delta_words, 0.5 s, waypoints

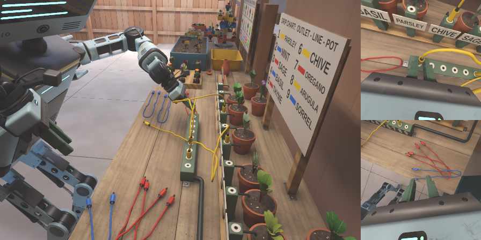R -244 304 410, 41 89 20, 46 -1 -89, 27. L 62 477 933, 69 72 -8, -12 0 -99, 13. Base. Camera 1370, 1 50 86, 100 -2 0

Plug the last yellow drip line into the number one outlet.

R right 0 L right 1 down 3 tipaway 0 close 13 B500500500
